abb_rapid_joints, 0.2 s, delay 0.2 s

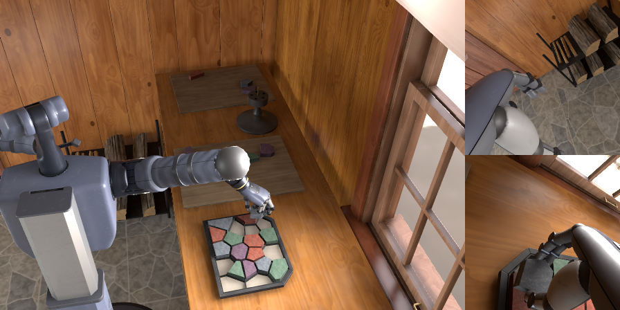R joints 47 131 -92 130 -128 66 -47, 118 -615 892, 0 0 -100, -37 -93 0, 42, tips 15 16 124, 24 71 125, 6 74 125, -10 43 56, -22 42 51. L joints 94 33 -99 136 53 -97 112, 411 83 945, 0 0 -100, -99 -15 0, 85, tips 15 3 125, 24 -97 125, 6 -97 126, -10 -40 66, -21 -39 59. Torso joints 664. Base. Camera -1027 -313 2143, 75 -14 -64, -18 -98 0
T_ROB_R: MoveAbsJ [47.0,131.4,-91.5,130.2,-128.2,66.2,-47.3], vmax, fine, tool0;
T_ROB_R: g_MoveTo 42.0;
T_ROB_R: Set_thumb [15.1,15.5,124.2];
T_ROB_R: Set_index [23.7,71.4,125.3];
T_ROB_R: Set_middle [6.1,73.7,125.1];
T_ROB_R: Set_ring [-10.5,43.1,55.7];
T_ROB_R: Set_little [-22.1,42.2,51.0];
T_ROB_L: MoveAbsJ [94.2,32.5,-99.4,136.1,53.2,-96.9,112.0], vmax, fine, tool0;
T_ROB_L: g_MoveTo 85.1;
T_ROB_L: Set_thumb [15.4,3.3,124.6];
T_ROB_L: Set_index [24.1,-96.7,125.4];
T_ROB_L: Set_middle [6.5,-96.8,125.5];
T_ROB_L: Set_ring [-9.9,-40.1,66.0];
T_ROB_L: Set_little [-21.3,-38.6,59.4];
Set_torso [664.1];
Set_base [0.0,0.0,0.0];

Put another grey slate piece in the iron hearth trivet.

T_ROB_R: MoveAbsJ [47.0,139.6,-102.5,137.1,-143.0,55.6,-47.9], vmax, fine, tool0;
T_ROB_R: g_MoveTo 27.4;
T_ROB_R: Set_thumb [15.5,29.6,122.2];
T_ROB_R: Set_index [23.0,66.3,124.4];
T_ROB_R: Set_middle [6.1,66.4,123.1];
T_ROB_R: Set_ring [-10.3,42.6,55.6];
T_ROB_R: Set_little [-21.4,41.3,50.8];
T_ROB_L: g_MoveTo 85.3;
T_ROB_L: Set_thumb [15.5,3.2,124.6];
T_ROB_L: Set_index [24.0,-96.9,125.4];
T_ROB_L: Set_middle [6.4,-97.0,125.5];
T_ROB_L: Set_ring [-9.9,-40.0,65.5];
T_ROB_L: Set_little [-20.6,-38.8,58.9];
Set_base [0.1,0.0,0.0];
